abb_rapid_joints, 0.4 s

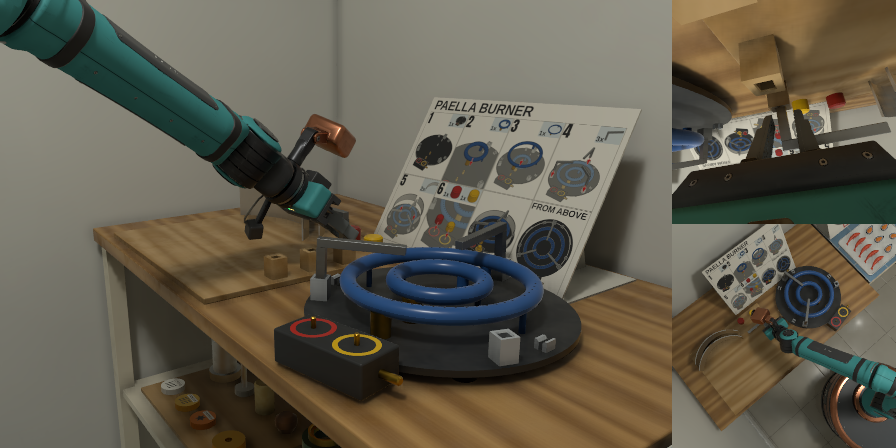R joints -34 7 113 -56 21 68, 744 380 62, 75 15 -64, -21 98 -2, 28. Camera 349 -535 327, 37 89 -25, 92 -39 0
MoveAbsJ [-33.9,7.3,112.7,-56.2,20.9,68.0], vmax, fine, tool0;
g_MoveTo 27.8;

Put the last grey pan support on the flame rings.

MoveAbsJ [-34.0,7.5,112.6,-56.6,21.3,68.8], vmax, fine, tool0;
g_MoveTo 0.0;
